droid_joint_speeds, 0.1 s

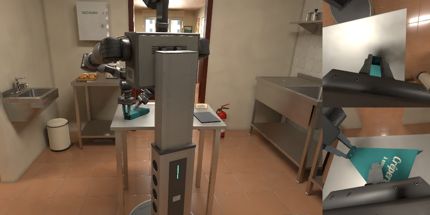R joints 74 20 -121 94 -13 -7 -109, 477 11 56, 9 67 -74, 99 -13 0, 0. L joints 75 13 -110 105 -72 -20 136, 401 97 53, 0 0 -100, 72 70 0, 24. Torso joints 894. Base. Camera -1048 527 604, 85 -41 -32, -43 -90 2

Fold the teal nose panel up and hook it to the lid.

[0.00, 0.00, 0.00, -0.01, 0.00, 0.01, 0.00, 1.00, 0.00, -0.03, 0.01, -0.07, 0.01, 0.03, -0.04, 0.78, 0.000, 0.000, 0.000, 0.00]
